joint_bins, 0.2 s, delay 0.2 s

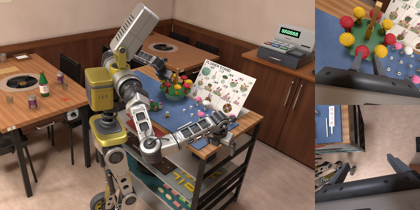R joints -36 72 54 105 92 -87 153, 363 -487 219, 37 21 -91, 49 -87 0, 110. L joints 78 58 -85 126 43 -94 98, 463 265 184, 55 30 -78, 51 -86 3, 31. Torso joints 481. Base. Camera -341 -1259 1000, 38 78 -51, 92 -40 7

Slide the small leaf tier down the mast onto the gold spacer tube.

128 128 128 128 128 128 128 255 117 118 126 127 142 127 151 72 128 128 128 128
